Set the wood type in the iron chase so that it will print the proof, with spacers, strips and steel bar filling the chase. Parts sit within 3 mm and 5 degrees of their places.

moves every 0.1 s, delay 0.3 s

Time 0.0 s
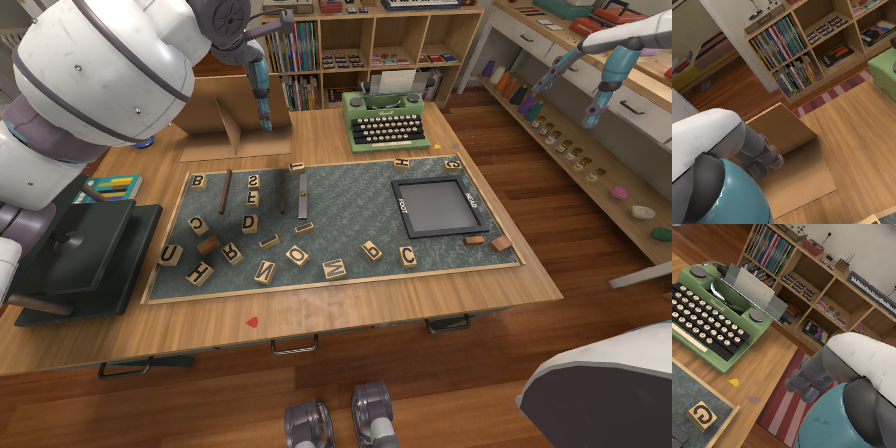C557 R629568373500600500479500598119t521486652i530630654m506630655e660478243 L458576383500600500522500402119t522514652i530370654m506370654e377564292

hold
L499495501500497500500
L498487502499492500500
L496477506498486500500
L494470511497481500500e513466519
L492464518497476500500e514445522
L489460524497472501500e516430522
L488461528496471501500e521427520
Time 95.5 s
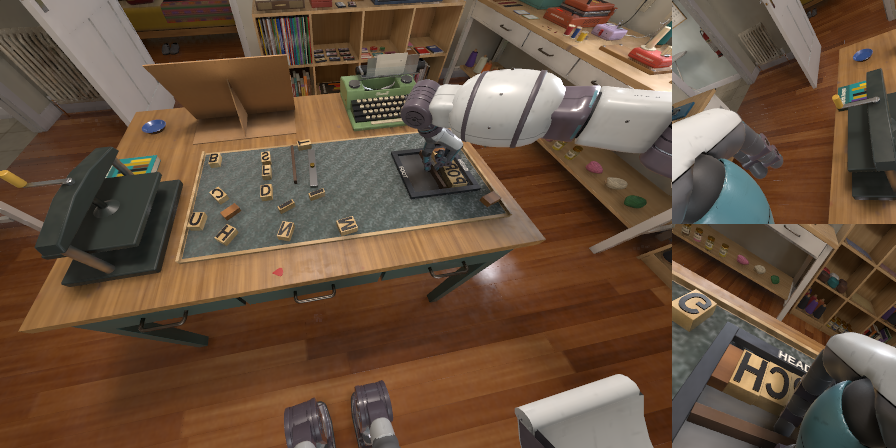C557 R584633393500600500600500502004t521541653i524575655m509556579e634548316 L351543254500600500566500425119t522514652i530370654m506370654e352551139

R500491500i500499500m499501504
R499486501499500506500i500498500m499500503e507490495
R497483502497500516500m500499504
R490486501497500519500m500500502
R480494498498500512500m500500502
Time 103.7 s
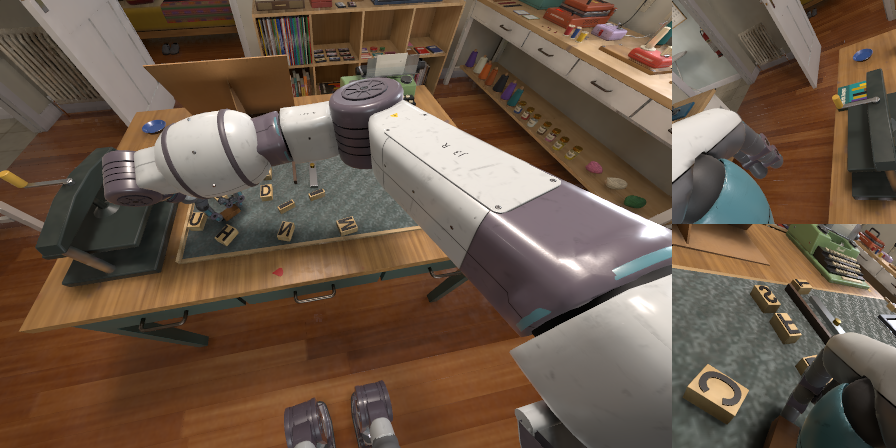C557 R422633350500600500568500573028t521523653i522590655m508554592e514558337 L351543254500600500566500425119t522514652i530370654m506370654e352551139

R500495500i501487498m500500496
R500488500m500500496
R500480500
R505477503500501500500t501513498m500500496
R514480506500502500500e512484507
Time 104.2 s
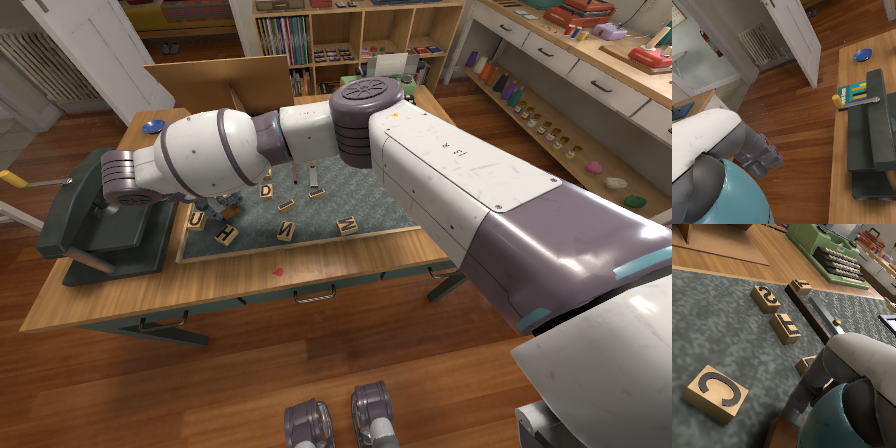C557 R422632350500600500568500573027t521524653i522589655m508554586e514557337 L351543254500600500566500425119t522514652i530370654m506370654e352551139

R528486511500503500500m500500497e522472512
R539488516500504500500m500501498e528456514
R550491520500506500500e536451514
R558493523499507500500m500502498e546463513
R563497524499508500500e552482511
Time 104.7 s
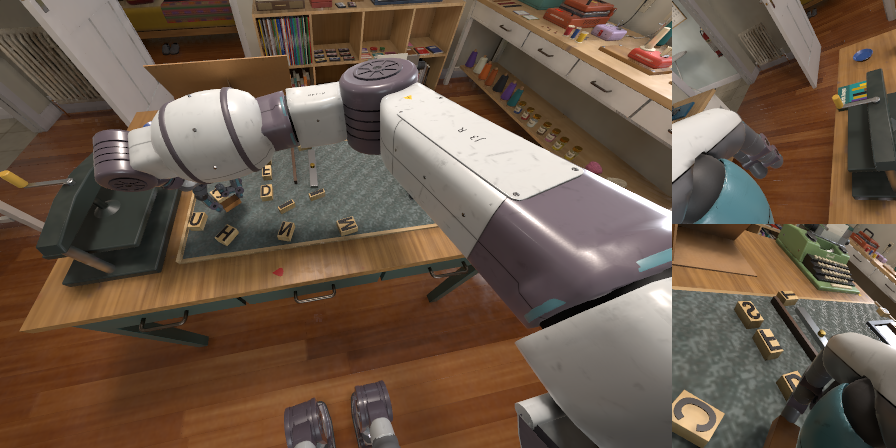C557 R429622352500600501570500571027t521524653i522589655m508554581e523545341 L351543254500600500566500425119t522514652i530370654m506370654e352551139

R564499526499508499500e557490509
R563498526499508499500e551478505
R564499525499508499500e550477502
R562496525500508500500e551484500
R563500524499508500500e554494498
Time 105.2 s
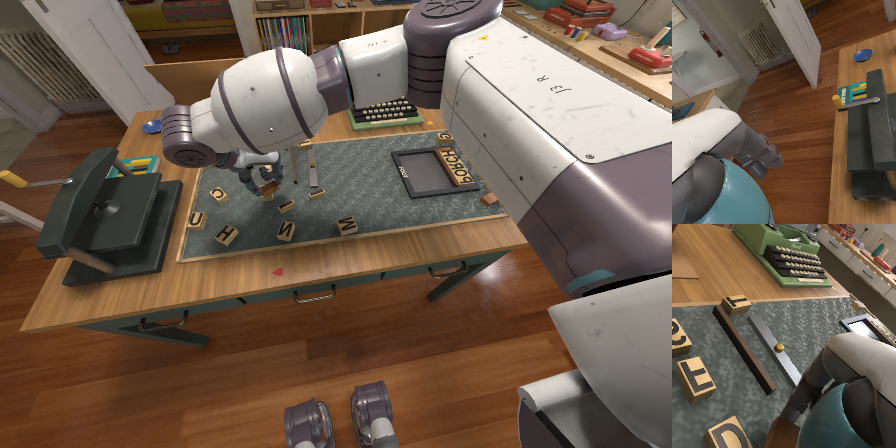C557 R459620364499600501579500562028t521524653i522589655m508556578e548532346 L351542254500600500566500425119t522514652i530370654m506370654e352551139

R563500525499508499500e552497496
R563498527500508499500e552494493
R563501525500508499500e551496491
R563500525500508500500e550496489
R563500524500507500500e546497488
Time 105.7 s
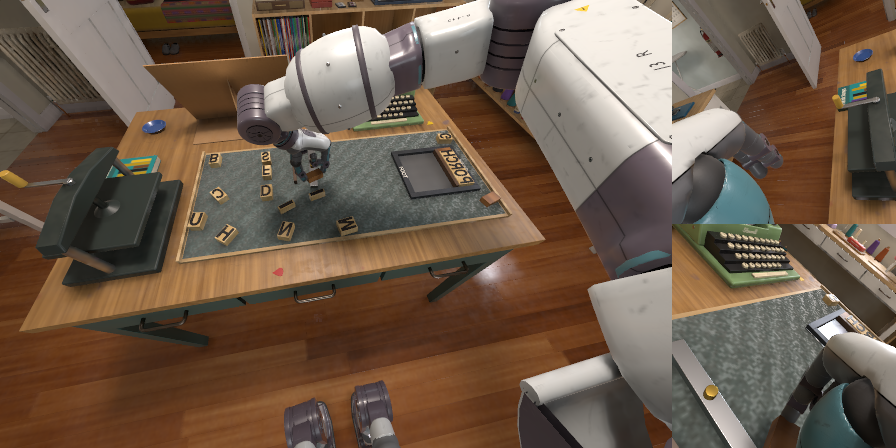C557 R491619377500600500586500550028t521524653i522589655m508556578e575527344 L351543254500600500566500425119t522514652i530370654m506370654e352551139

R563501525500507499500e544500487
R562499526501508499500e541501486
R563501525500508500500e539501485
R562501524500508500500e537500484
R563502524500508500500e534500484
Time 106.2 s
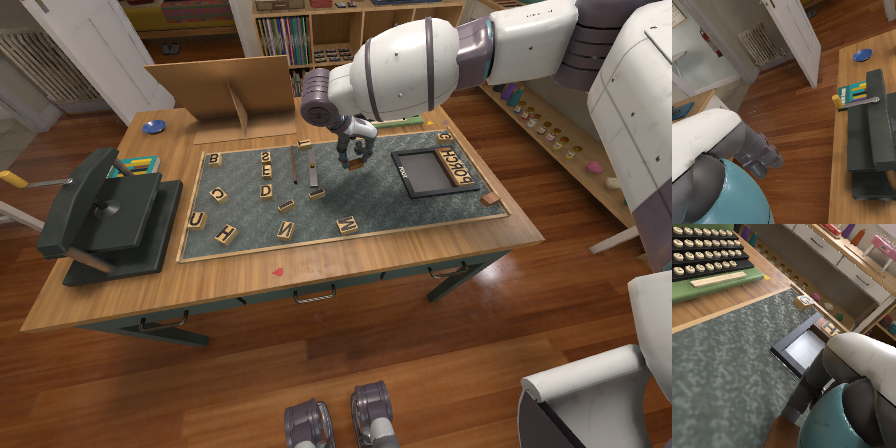C557 R523619389500600500592500538028t521524653i522589655m508556578e599526338 L351543254500600500566500425119t522514652i530370654m506370654e352551139

R562501525501508499500e531500484
R563502526501507499500e529501484
R559503524501507499500e524501486
R554503521501507500500e521508488
R544504518501505500500
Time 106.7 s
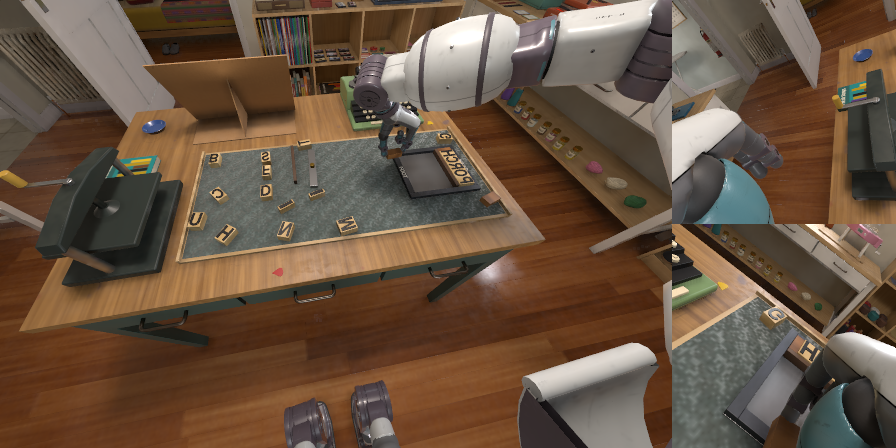C557 R556620401500600500597500525028t521524653i522589655m508556578e616527330 L351543254500600500566500425119t522514652i530370654m506370654e352551139

R534507513500504500500
R521506509
R509503504
R501500501501500499500
hold
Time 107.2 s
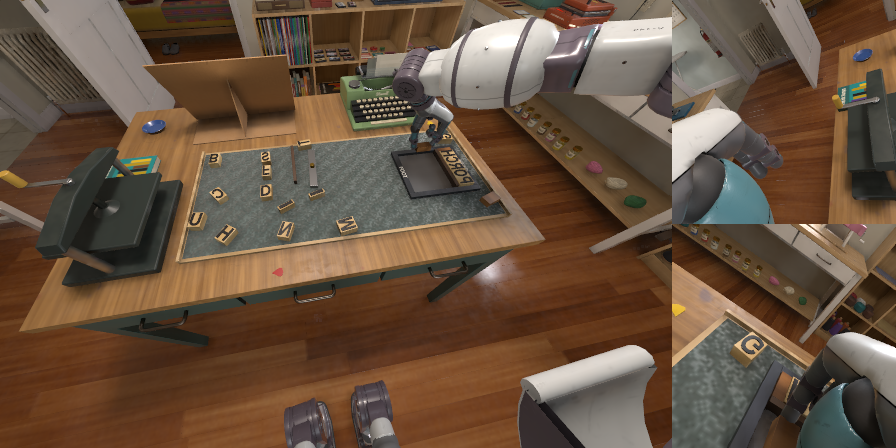C557 R579623410499600499599501515028t521524653i522589655m508556578e623530325 L351543254500600500566500425119t522514652i530370654m506370654e352551139

hold
R500504500
R500509500
R499514499
R499516500
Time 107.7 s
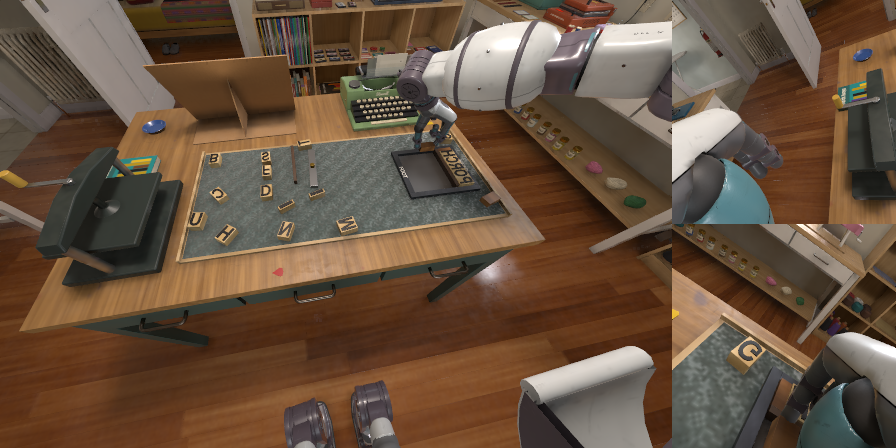C557 R580623411500600500599500515028t521524653i522589655m508556578e623530325 L351543254500600500566500425119t522514652i530370654m506370654e352551139

R500516501
R500513502
R499509502
R499505503e495498503
Re497498502
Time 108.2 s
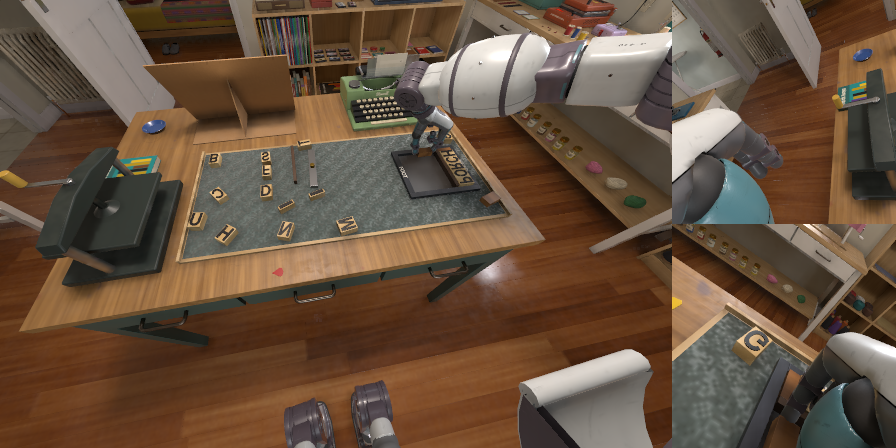C557 R580630411500600500599500515028t521524653i522589655m508556578e622534326 L351543254500600500566500425119t522514652i530370654m506370654e352551139

hold
hold
hold
hold
Rt500507499i501493499
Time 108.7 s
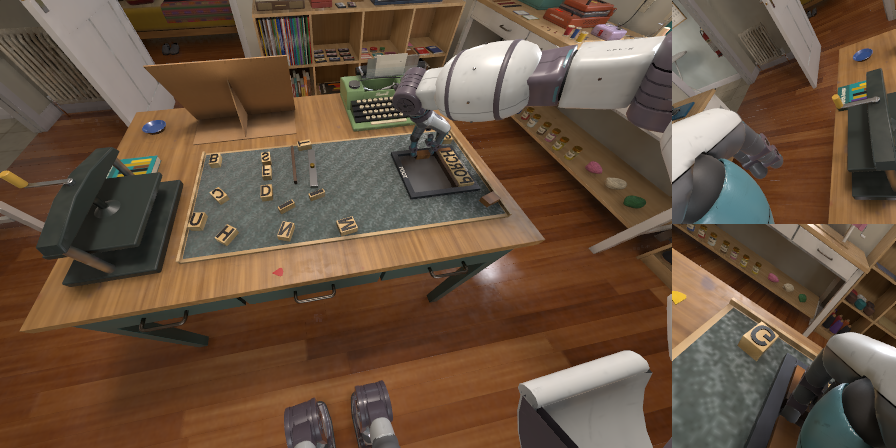C557 R580632412500600500599500515028t521524653i522589655m508556578e621534327 L351543254500600500566500425119t522514652i530370654m506370654e352551139

Rt500501500i500501500
Rt500499500
hold
Rt500499500i500501500
Rt500499500
Rt500495500i499504500
hold
Rt501498500i500503500m500499504
Ri500503500
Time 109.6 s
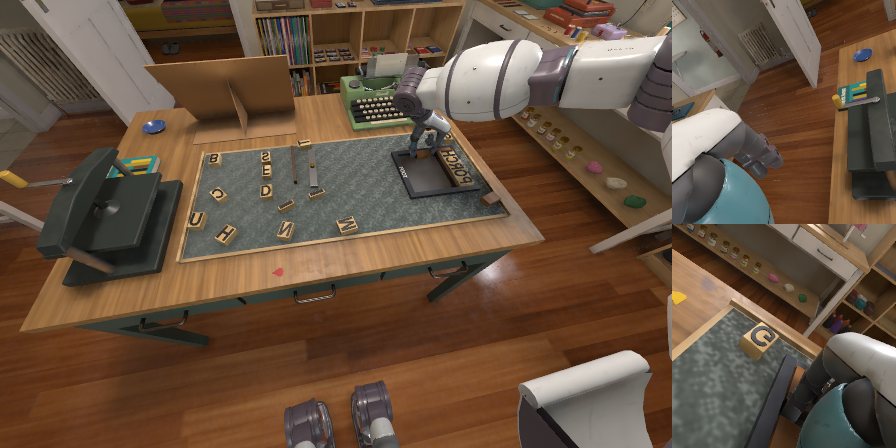C557 R580632412500600500599500515033t521521653i522593655m508556578e621534327 L351543254500600500566500425119t522514652i530370654m506370654e352551139

R500498500t500502500
R500494500t500501500i500503500
R501488500
R501483500
R495482498500498500500m500500501
